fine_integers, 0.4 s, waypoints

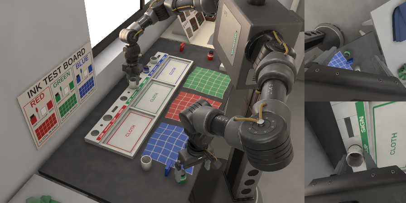R 508 -369 68, 0 0 -100, -87 50 0, 48. L 328 401 222, 0 0 -100, 94 33 0, 110. Base. Camera 535 998 1075, -8 -76 -65, -99 10 0
50849,-36943,6758,-15688,27189,-25,4752,32817,40064,22167,18130,25623,-20,11000,0,0,0

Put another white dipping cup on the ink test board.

50791,-36929,5636,-15679,27185,-27,4380,32800,40053,22174,18129,25623,-19,11000,1,-3,0
